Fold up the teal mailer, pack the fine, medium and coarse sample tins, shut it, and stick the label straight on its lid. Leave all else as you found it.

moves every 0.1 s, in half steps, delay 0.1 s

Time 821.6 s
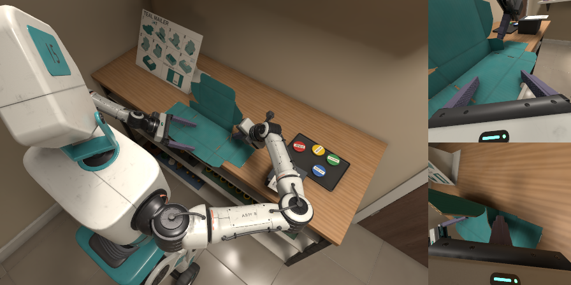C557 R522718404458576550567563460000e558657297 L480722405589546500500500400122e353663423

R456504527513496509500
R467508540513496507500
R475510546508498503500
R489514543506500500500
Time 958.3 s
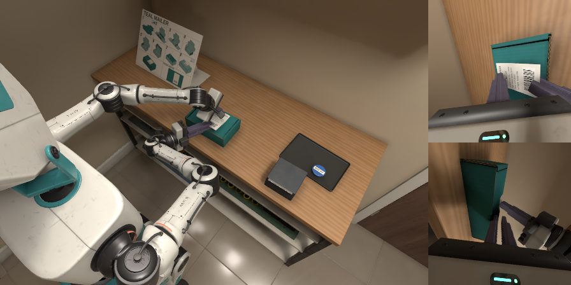C557 R499705411581516556510401514010e498671327 L511708429532582546453557432000e415644391

R469494480
R474492478
R508490463e526492492
R545488449500502500540e557484476 L500508500e502496498
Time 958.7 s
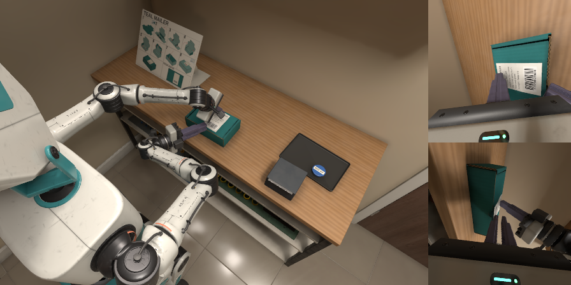C557 R494703404581516556510401514010e500671326 L511708429533582546453557432000e415644391

R564488445 L500496500e500488500
R569488449 L498484496
R569486453 L480484471
R569484453 L462494446
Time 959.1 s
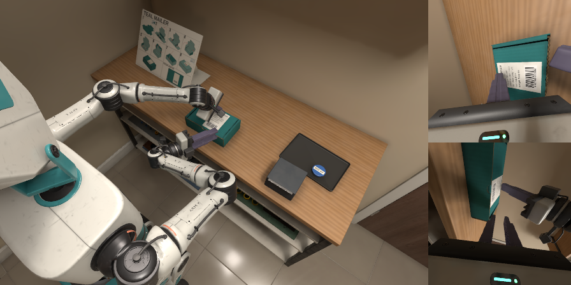C557 R509700393581516556510401514047e515667317 L510706426532583546453556432000e413641393

R569482451 L471514462
R563484456 L489526489
R538492473 L498522500
R512498493 L498508500
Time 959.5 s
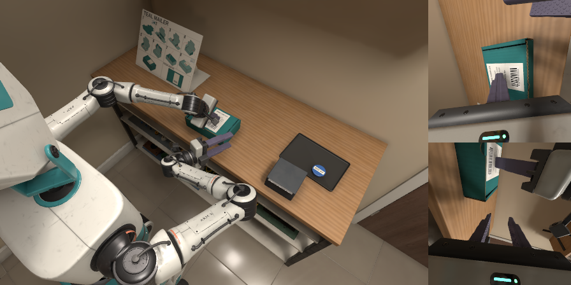C557 R521697384581516556510401514050e526664306 L506708421533582546453557432000e410642395

R502500502 L498496500
L496482496e498480500
Re500498504 L480480471
L464492448
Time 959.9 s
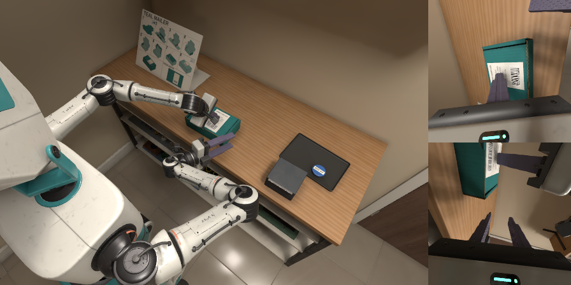C557 R522697384582516555510401514050e526664307 L504706419532583546453556432000e408639396

L471516462
L489532487
L500524498
L500504500
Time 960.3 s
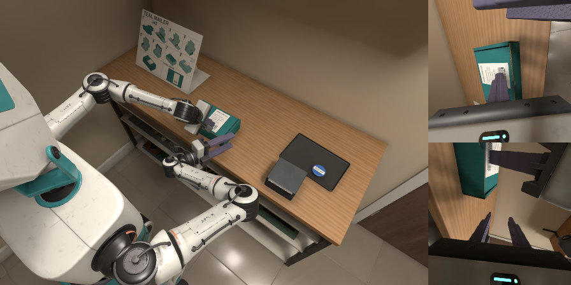C557 R522696384582516556510401514050e526663307 L500708414532582547453557432000e406640398

L494474502
L484440507498502502540
L461432517500500500540
L438448524500500500540
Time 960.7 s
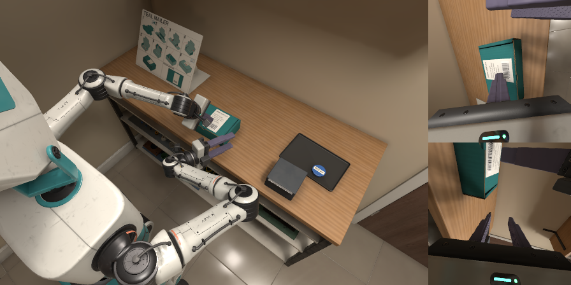C557 R522697384582516556510401514050e526663307 L496699415532583546452556432000e401635400

L426460531500500500540e424472527
L424464533498500500539e421474523
L424466533e419482520
L424466533e423484513
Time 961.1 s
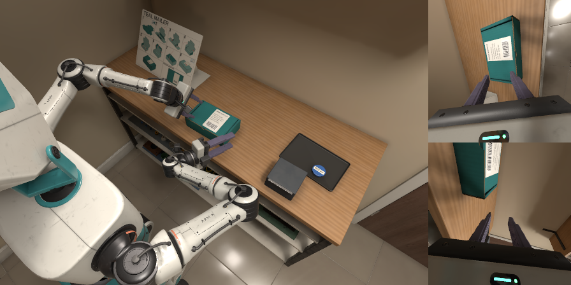C557 R522696384582516556510401514050e526663307 L479690423533583546453556432060e383630405

L424468531
L430468529
L457482517
L486494507
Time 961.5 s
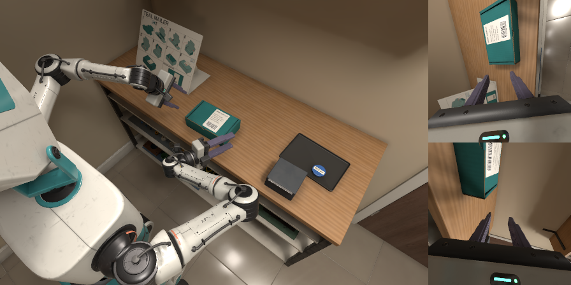C557 R522696384582516556510401514050e526663307 L465684428533583545453556432060e368628407

hold
hold
hold
hold
